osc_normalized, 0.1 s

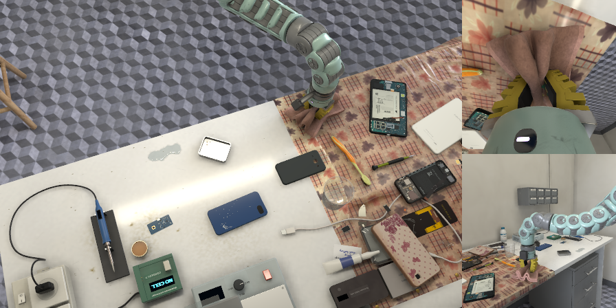R 372 396 19, -1 0 -100, -35 -94 0, 13. Camera 1085 454 1140, -39 -18 -91, -42 91 1

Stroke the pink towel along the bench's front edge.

[0.000, -0.001, 0.015, 0.000, 0.000, 0.000, 0.77]
